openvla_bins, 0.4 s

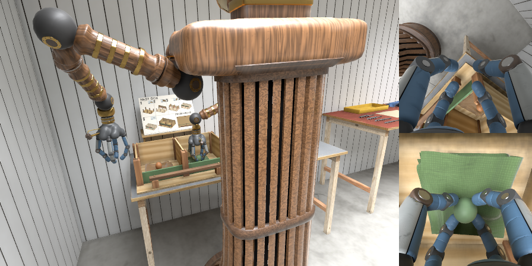R -7 174 1558, 7 95 29, -88 -8 47, 40, tips 0 -30 178, 29 -1 178, 0 29 179, -30 0 178. L -421 122 1101, 7 95 29, -98 12 -18, 44, tips 0 32 179, 31 0 179, 0 -32 179, -31 0 179. Base. Camera 683, -7 -95 -30

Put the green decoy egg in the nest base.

128 130 128 128 128 128 32 128 128 128 128 129 129 128 128 128 128 128 128 128 128 128 128 128 128 57 128 128 128 128 128 128 128 128 128 128 128 128 128 128 128
